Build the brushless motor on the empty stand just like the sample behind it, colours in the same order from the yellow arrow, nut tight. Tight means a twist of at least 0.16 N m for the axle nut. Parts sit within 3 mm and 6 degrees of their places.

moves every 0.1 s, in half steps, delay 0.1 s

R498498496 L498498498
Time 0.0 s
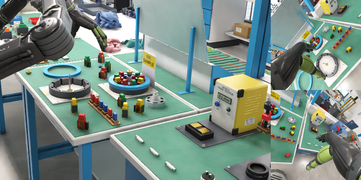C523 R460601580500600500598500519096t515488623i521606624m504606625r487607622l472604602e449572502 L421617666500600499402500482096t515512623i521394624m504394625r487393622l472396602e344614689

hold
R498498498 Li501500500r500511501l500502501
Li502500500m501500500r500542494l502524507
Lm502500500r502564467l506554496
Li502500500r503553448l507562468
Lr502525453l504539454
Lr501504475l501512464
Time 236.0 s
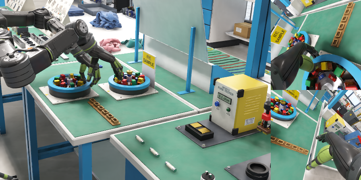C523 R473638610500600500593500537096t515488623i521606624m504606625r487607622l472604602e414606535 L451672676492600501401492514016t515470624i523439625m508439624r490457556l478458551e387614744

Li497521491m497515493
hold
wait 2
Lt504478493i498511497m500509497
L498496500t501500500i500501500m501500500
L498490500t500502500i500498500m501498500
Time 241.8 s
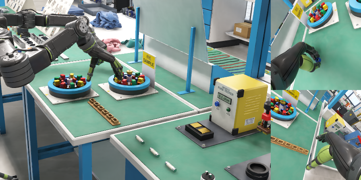C523 R473638610500600500593500537096t515488623i521606624m504606625r487607622l472604602e413606535 L454673758500600500420500559013t515469624i524439626m506443625r490460564l479461557e361621768

L467470395500558502500
L467470395500558502500r500500497l500500498e519488490
L467470395498558500500l500500498
L467472395498556500500
L468470397498556500500r500499497l500499498
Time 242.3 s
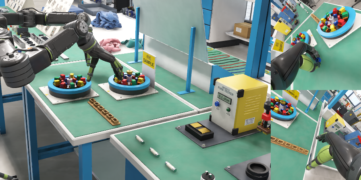C523 R473638610500600500593500537096t515488623i521606624m504606625r487607622l472604602e414606535 L445665730500600500461500592013t515469624i524440625m506443625r490460560l479461554e364619766

L468470397498558502500
L468470397500556502500
L467470395500556500500e548488461
L468470397498556500500t500489497r500499499l500499499e552486455
L468476401498554502500e555490446
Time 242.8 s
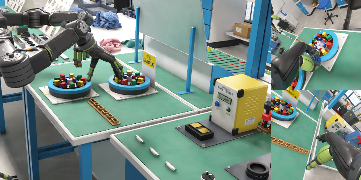C523 R473638610500600500593500537096t515488623i521606624m504606625r487607622l472604602e414606535 L436658702500600500512500599013t515469624i524440625m506443625r490459557l479460552e375618758

L470484404500552502500e551494443
L477502426500540500500r499498499e539500452
L483520453500526500500
L490518479498512500500
L493506495
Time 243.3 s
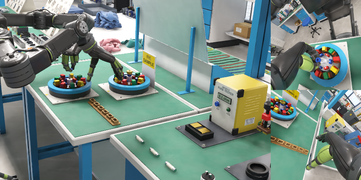C523 R473638610500600500593500537096t515488623i521606624m504606625r487607622l472604602e414606535 L429657681500600501551500586013t515469624i524440625m506443625r490457556l478459551e386617746

hold
L498498502500500500500
hold
L498498500
hold
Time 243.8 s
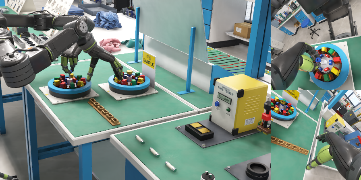C523 R473638610500600500593500537096t515488623i521606624m504606625r487607622l472604602e414606535 L429657680499600500552501585013t515469624i524440625m506443625r490457556l478459551e386618745

L496500498500500498500
L496502498500500496500
L498508498
L498516500
L498520500
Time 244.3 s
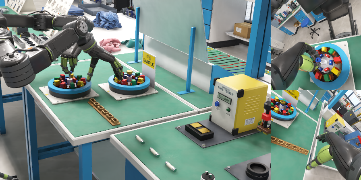C523 R473638610500600500593500537096t515488623i521606624m504606625r487607622l472604602e414606535 L429659680501600500552500585013t515469624i524440625m506443625r490457556l478459551e386618745

L498522500
L496520500
L496518500
L498510500
hold
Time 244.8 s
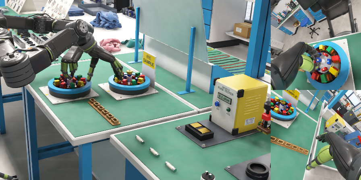C523 R473638610500600500593500537096t515488623i521606624m504606625r487607622l472604602e414606535 L429664680501600500552500585013t515469624i524441625m506443625r490457556l478459551e385622745

hold
L498498502t501491497i498506498m500503499
L500496504t500496499i499502499m500501499
L500492504t500501500i500499500m500499500
L498482502t500503500i501497500m500497500
L492464505500502500500t500505500i500496500m500496500
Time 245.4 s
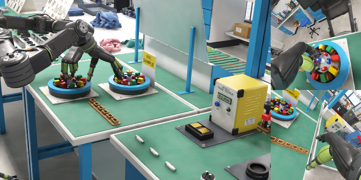C523 R473638610500600500593500537096t515488623i521606624m504606625r487607622l472604602e414606535 L429664680501600500552500585014t515470624i524439625m506442625r490457556l478459551e385622745

L485452512500508500500t500507500i500493500m500490500r500501502l501502502
L467462529500520500500t500503500r500502506l501502505e490478519
L444482548500532500500i500497500r500502504l501502505e477486532
L428502561500544500500m501498500r500503504
L419516570500550502500r500501505l500500502
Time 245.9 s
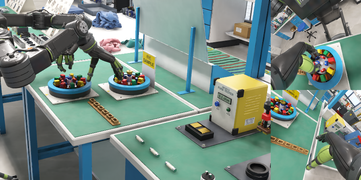C523 R473638610500600500593500537096t515488623i521606624m504606625r487607622l472604602e414606535 L423656686501600500564500577029t515476624i524432625m506432625r490459560l479461555e383617750

L417522575502552502500l500500502e456498545
L417522575502554500500e453470549
L417522575502554500500r500500502l500500502e452450547
L417522573500552502500r500500501e452456541
L417522573500552502500e448454539
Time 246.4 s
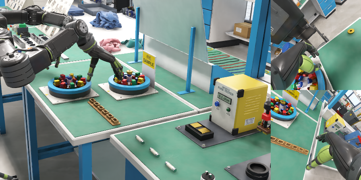C523 R473638610500600500593500537096t515488623i521606624m504606625r487607622l472604602e414606535 L402662706502600500592498539029t515475624i524432625m507431625r490460565l478461558e370613762

L417524575502552502500e445452536
L415524575502552502500l501500501e443454532
L415524575500554502500e437466530
L417524573500552500500e432486527
L423526570502550500500e430492525
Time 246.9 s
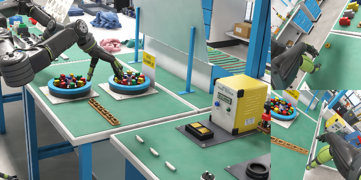C523 R473638610500600500593500537096t515488623i521606624m504606625r487607622l472604602e414606535 L380668726501600500600499492029t515475624i524432625m507431625r490460566l479461560e355602772

L441532552502538500500e451492515
L461534534502524502500e473496509
L481522516500512502500
hold
hold
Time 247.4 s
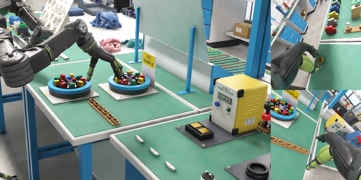C523 R473638610500600500593500537096t515488623i521606624m504606625r487607622l472604602e414606535 L367676738501600499593499463029t515475624i524432625m507431625r490460566l479461560e343601776

L498500500
L496502502t500505500i500495500m500495500
L496510504502500500500
L494518505i500495500
L496524502
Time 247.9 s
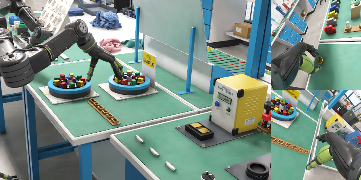C523 R473638610500600500593500537096t515488623i521606624m504606625r487607622l472604602e414606535 L367677739500600500593500463035t515478624i524429625m507428625r490460566l479461560e343601777

L498526502
L498516500
hold
hold
Lt500495500i500504500m500505500
